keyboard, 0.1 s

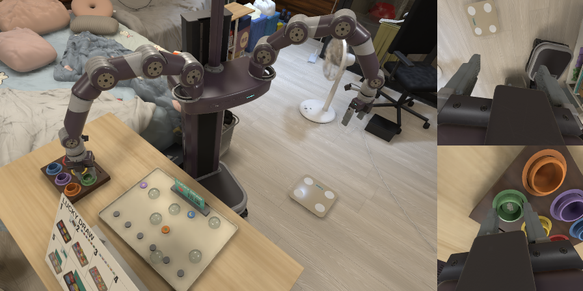R -485 965 707, 0 100 0, -98 0 -21, 43. L 685 830 990, 0 100 0, -88 0 -48, 94. Base. Camera 1023, 5 73 69, 100 -7 0

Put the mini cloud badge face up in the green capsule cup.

R> d7 r7 s3 q1
